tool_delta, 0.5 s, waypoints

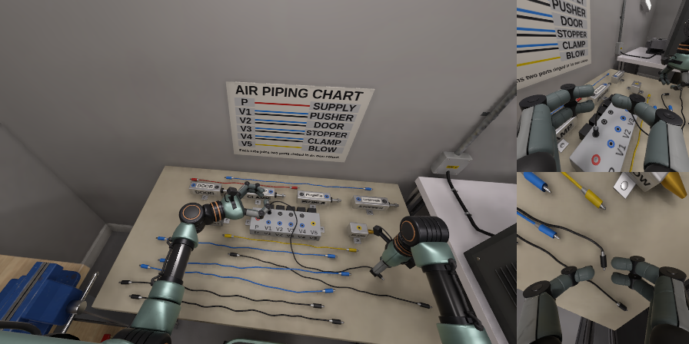R 379 712 237, 0 100 0, 84 1 54, 21, tips 0 -19 129, 12 18 130, -12 18 130. L 25 593 417, 91 11 41, 41 0 -91, 22, tips 0 20 129, 12 -19 131, -12 -19 131. Base. Camera 763, 0 75 66, 100 0 0

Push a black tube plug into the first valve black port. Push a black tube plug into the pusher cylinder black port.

R500500515499500500500t500500500i500500500m500500500 L500500500500499500501t500500500i500500500m500500500 B500500500
